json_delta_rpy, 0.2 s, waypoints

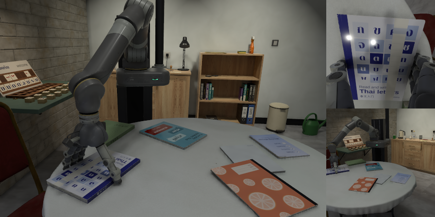R 659 -200 17, 0 -1 -100, -64 -77 1, 152, tips 0 -103 170, 30 95 175, 0 95 176, -30 95 176. Base. Camera 1353 -110 434, -94 20 -29, 20 98 2

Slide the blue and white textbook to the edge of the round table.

{"arm": {"position": {"x": -55.3, "y": -70.3, "z": 0.0}, "rotation": {"roll": 0.0, "pitch": 0.3, "yaw": 10.3}, "thumb": {"thumb_x": 0.0, "thumb_y": 13.4, "thumb_z": 6.5}, "index": {"index_x": 0.0, "index_y": -5.8, "index_z": 2.5}, "middle": {"middle_x": 0.0, "middle_y": -5.8, "middle_z": 2.3}, "ring": {"ring_x": 0.0, "ring_y": -5.6, "ring_z": 2.2}}, "base": {"forward": -0.1, "left": 0.0, "turn_left": 0.0}}
